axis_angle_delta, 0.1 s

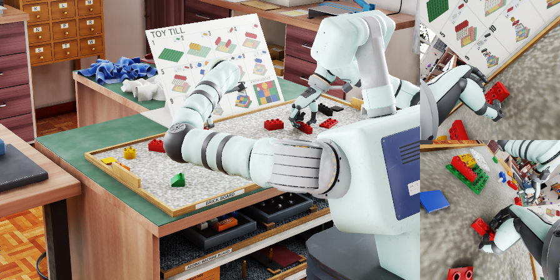R 555 -177 18, 0 0 -100, 17 98 0, 12, tips 14 22 91, 14 57 92, 5 36 62. L 695 83 32, 0 0 -100, -99 -14 0, 30, tips 13 -10 91, 13 -68 92, 5 -37 62. Camera -785 1135 723, 75 -55 -37, -59 -81 1

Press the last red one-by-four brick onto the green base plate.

right position: 0.0 0.0 1.1; rotation: -0.99 0.11 -0.03 0.1; gripper: 1.2; thumb: 0.0 0.0 0.0; index: 0.0 0.0 0.0; middle: 0.0 0.0 0.0
left position: 0.0 0.0 0.0; thumb: 0.0 0.1 0.0; middle: 0.0 0.0 0.0
